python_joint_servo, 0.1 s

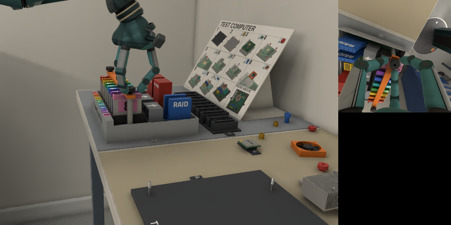R joints 22 24 77 -12 -67 -160, 519 -197 136, -7 6 -100, -75 66 9, 33, tips 0 -25 152, 21 12 152, -21 12 152. Torso joints 824. Base. Camera -35 -747 331, 75 58 -32, 62 -78 3
arm.servo_j([0.388, 0.416, 1.339, -0.205, -1.178, -2.784])
arm.gripper.move(0.033)
arm.move_thumb(0.000, -0.025, 0.152)
arm.move_index(0.021, 0.012, 0.152)
arm.move_middle(-0.021, 0.012, 0.152)
torso.move(0.824)
base.move(0.000, 0.000, 0.000)

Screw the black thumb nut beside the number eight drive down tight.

arm.servo_j([0.401, 0.409, 1.348, -0.136, -1.157, -2.908])
